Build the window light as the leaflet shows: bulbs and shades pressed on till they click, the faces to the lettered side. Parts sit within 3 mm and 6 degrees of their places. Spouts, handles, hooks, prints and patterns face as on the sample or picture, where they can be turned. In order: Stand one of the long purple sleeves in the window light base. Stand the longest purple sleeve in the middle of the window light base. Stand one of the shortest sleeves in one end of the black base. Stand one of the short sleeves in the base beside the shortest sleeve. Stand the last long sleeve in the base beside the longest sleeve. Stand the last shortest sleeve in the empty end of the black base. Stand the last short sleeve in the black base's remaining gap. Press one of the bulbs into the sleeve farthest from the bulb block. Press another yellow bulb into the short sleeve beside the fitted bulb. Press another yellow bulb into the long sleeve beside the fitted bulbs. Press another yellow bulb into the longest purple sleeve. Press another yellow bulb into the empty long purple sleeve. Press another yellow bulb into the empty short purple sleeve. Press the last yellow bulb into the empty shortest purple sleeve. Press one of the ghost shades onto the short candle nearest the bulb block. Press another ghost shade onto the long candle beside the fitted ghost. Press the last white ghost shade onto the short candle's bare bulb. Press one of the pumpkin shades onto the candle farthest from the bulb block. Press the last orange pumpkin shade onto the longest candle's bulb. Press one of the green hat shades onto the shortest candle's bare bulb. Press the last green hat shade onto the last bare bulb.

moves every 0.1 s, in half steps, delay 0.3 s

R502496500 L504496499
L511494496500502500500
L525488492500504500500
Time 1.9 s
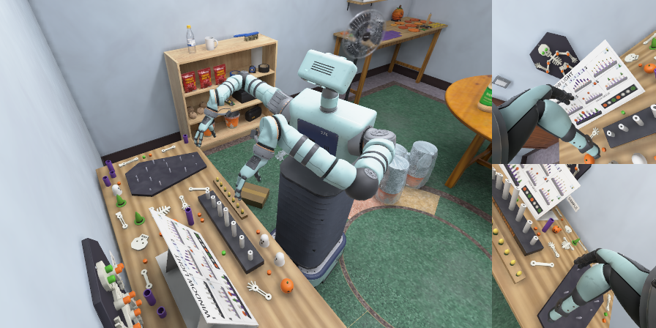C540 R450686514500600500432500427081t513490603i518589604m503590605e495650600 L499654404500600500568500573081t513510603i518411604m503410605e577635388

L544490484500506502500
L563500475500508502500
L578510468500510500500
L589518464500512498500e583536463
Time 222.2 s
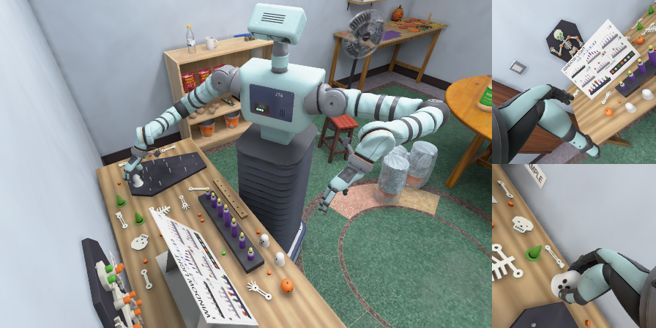C540 R382703467499600500429500429029t513518604i520559605m506559605e417668554 L559647383500600500580500560081t513510603i518411604m503410605e640609436

R593474463500490498500
R592478470500490498500t500503500
R595480475500492498500t501504500
R596482481500492498500t501506499i499496499
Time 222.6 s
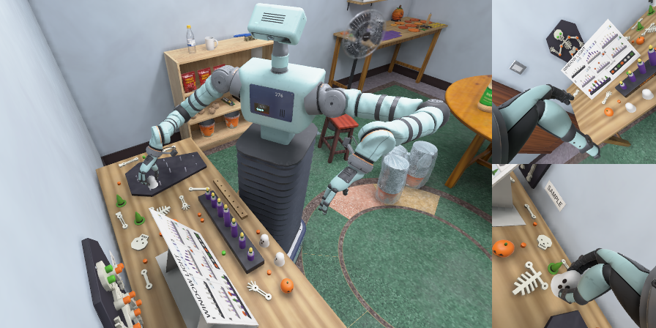C540 R402697458499600500434500425028t513518604i520559605m505559605e419672547 L559647383500600500580500560081t513510603i518411604m503410605e640609436

R597484487500492500500i499497500
R600486493500492500500t501504499
R601490498500492498500i500498500
R600494503502492498500t500502500
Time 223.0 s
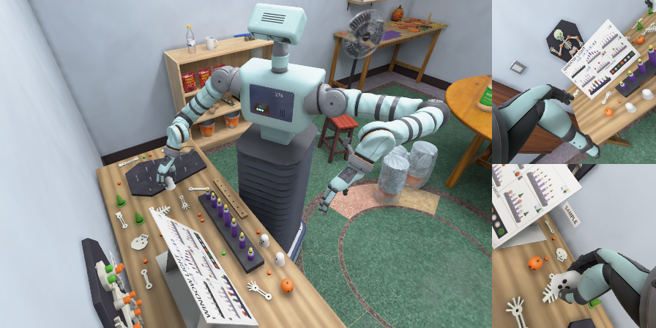C540 R423693453499600500439500421028t513518605i520558605m505559605e423677538 L559647383500600500580500560081t513510603i518411604m503410605e640609436

R597500507502492500500m500500499
R593510508500492500500t500502500
R576524507500492498500
R556536506500494498500m500500501
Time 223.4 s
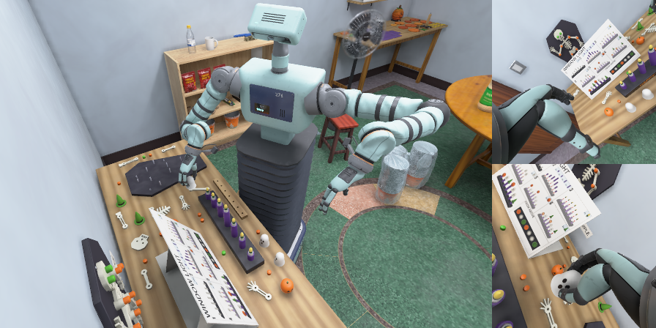C540 R445692452499600500443500418029t513518605i520559606m505559605e432684530 L560647383500600500580500560081t513510603i518411604m503410605e640609436

R529538505500496498500
R509532503t500503499m500499500
R500518502500498500500
hold
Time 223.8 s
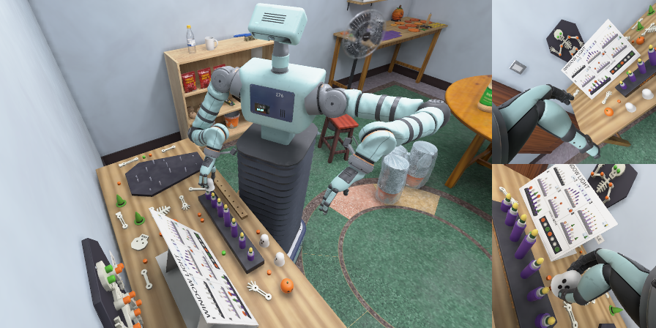C540 R460698453499600500447500415029t513517605i520559606m505559605e437687531 L560647383500600500580500560081t513510603i518411604m503410605e640609436

hold
Rt501507499i499496499m500498500
Rt501511498i499494498m500496499
Rt501511498
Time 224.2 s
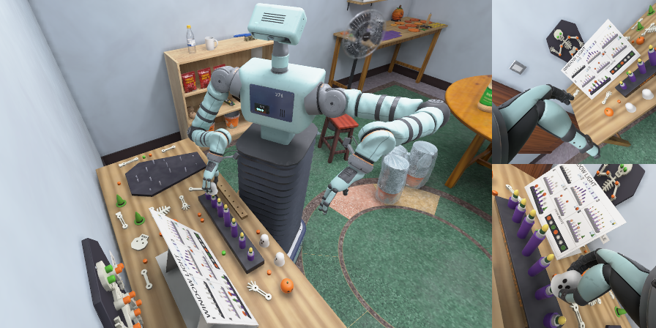C540 R461702453499600500448500414029t513518604i520559606m505559605e436687531 L559647383500600500580500560081t513510603i518411604m503410605e640609436

R497498505
Rt501509499i499494499
Rt501506499i499496499m500498499
hold
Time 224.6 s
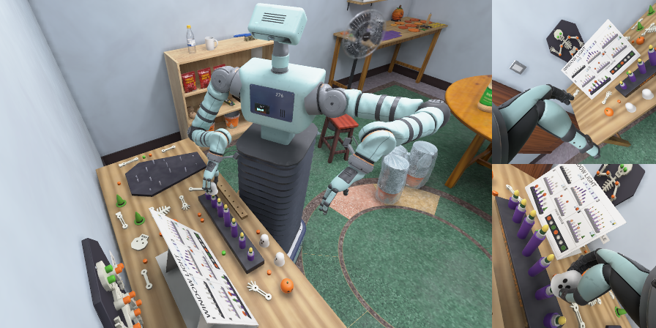C540 R461702453499600500448500414027t513519604i520558605m505558605e436687532 L560647383500600500580500560081t513510603i518411604m503410605e640609436

Rt501504500i500497500m500499500
hold
Rt500504499
Rt500504499m500499500
